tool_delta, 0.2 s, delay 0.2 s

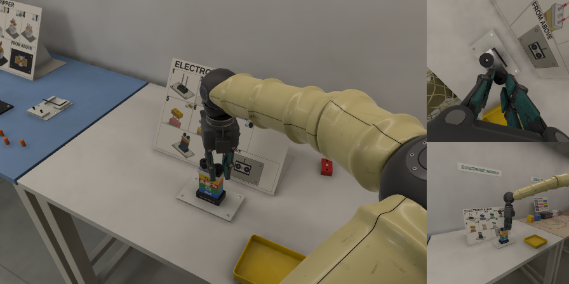R 17 604 617, 0 100 0, 99 0 16, 23. Base. Camera 744, 0 64 77, 100 -1 0

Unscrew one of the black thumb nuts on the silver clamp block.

R504509499500501431477 B500500500
